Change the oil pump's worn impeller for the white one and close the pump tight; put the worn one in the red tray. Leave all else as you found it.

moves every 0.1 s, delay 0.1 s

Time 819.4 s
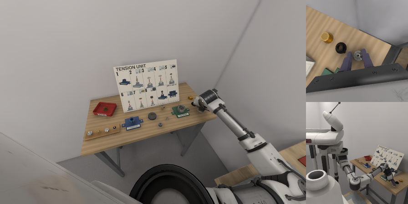C546 R585636370530584546584500446016e595596258 E521545

hold
hold
hold
R500494500
R500484500
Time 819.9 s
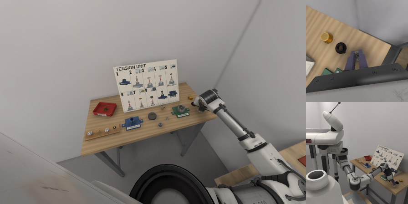C546 R585636370530584546584500446012e595595258 E521545

R494474499500497500500
R485466499500494500500
R478470499500490500500
R476483499499486500500
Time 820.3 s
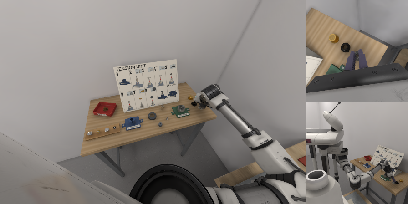C546 R580624370527583548587500451012e596590258 E521545

R475494499500484500500
R472498499500484500500
R470499499500484500500
R469499499500484500500
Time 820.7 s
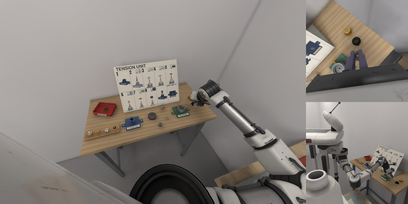C546 R569621369516584553596499473012e596590258 E521545

R469499499500483501500e500499501
R470500498500483501500
R470500498500484500500
R469499498500484500500
